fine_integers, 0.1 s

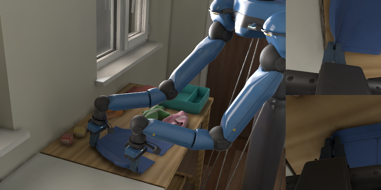R 680 -207 30, 18 -16 -97, -72 -70 -1, 8. L 539 51 46, 3 -16 -99, -75 -66 9, 4. Base. Camera 829 1205 875, -24 -89 -39, -97 24 4
68004,-20702,3004,27984,-11876,3472,764,53946,5075,4580,27408,-12228,1344,356,0,0,0

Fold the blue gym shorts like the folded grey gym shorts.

67599,-21211,3963,28190,-12019,3619,772,53275,4404,6341,27252,-12146,1344,48,16,16,3
